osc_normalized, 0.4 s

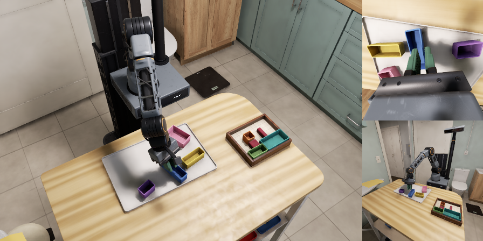R 562 -142 939, 32 11 -94, 25 -97 -3, 14. Base. Camera 1104 -433 1930, -54 34 -77, 53 85 0

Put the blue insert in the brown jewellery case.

[0.002, 0.015, -0.115, -0.001, -0.001, -0.022, 0.71, 0.000, 0.000, 0.000]
